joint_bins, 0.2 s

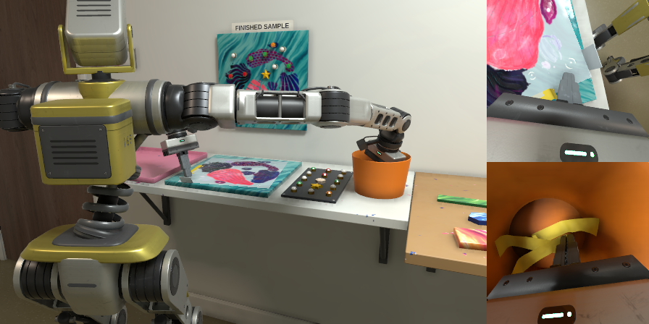R joints 61 87 -78 46 -61 72 -168, 330 -691 20, 26 16 -95, 82 49 31, 1. L joints 90 3 -103 81 -70 66 -67, 380 -103 32, -23 -26 -94, -66 75 -5, 0. Torso joints 340. Base. Camera -869 -394 416, 96 8 -27, 8 -100 -2

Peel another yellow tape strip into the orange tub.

127 128 128 128 129 127 128 1 128 128 128 128 128 128 128 0 128 128 128 128
